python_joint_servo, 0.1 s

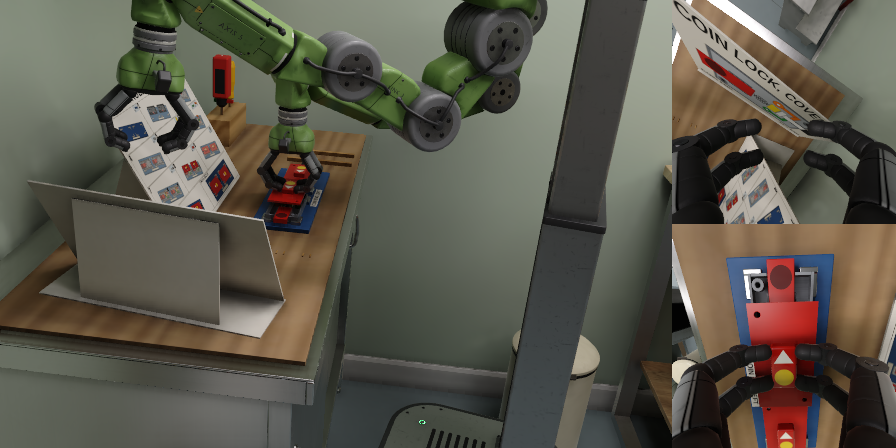R joints -40 9 53 51 119 149 147, 457 117 54, 0 0 -100, 98 20 0, 21, tips 18 -19 130, 18 19 129, -18 19 129, -18 -19 129. L joints 39 39 70 13 118 151 -61, 522 559 265, 11 9 -99, 75 65 14, 45, tips 18 31 131, 18 -30 131, -18 -30 131, -18 29 130. Torso joints 742. Base. Camera -54 1448 621, 26 -87 -41, -95 -32 6
right.servo_j([-0.696, 0.160, 0.933, 0.891, 2.075, 2.602, 2.572])
right.gripper.move(0.021)
right.move_thumb(0.018, -0.019, 0.130)
right.move_index(0.018, 0.019, 0.129)
right.move_middle(-0.018, 0.019, 0.129)
right.move_ring(-0.018, -0.019, 0.129)
left.servo_j([0.685, 0.679, 1.215, 0.235, 2.054, 2.629, -1.057])
left.gripper.move(0.045)
left.move_thumb(0.018, 0.031, 0.131)
left.move_index(0.018, -0.030, 0.131)
left.move_middle(-0.018, -0.030, 0.131)
left.move_ring(-0.018, 0.029, 0.130)
torso.move(0.742)
base.move(0.000, 0.000, 0.000)

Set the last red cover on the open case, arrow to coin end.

right.servo_j([-0.720, 0.208, 0.883, 0.879, 2.091, 2.590, 2.607])
right.gripper.move(0.007)
right.move_thumb(0.018, -0.015, 0.128)
right.move_index(0.018, 0.012, 0.127)
right.move_middle(-0.018, 0.012, 0.126)
right.move_ring(-0.018, -0.012, 0.127)
left.servo_j([0.686, 0.680, 1.213, 0.235, 2.054, 2.628, -1.057])
left.move_thumb(0.018, 0.030, 0.131)
left.move_middle(-0.018, -0.029, 0.130)
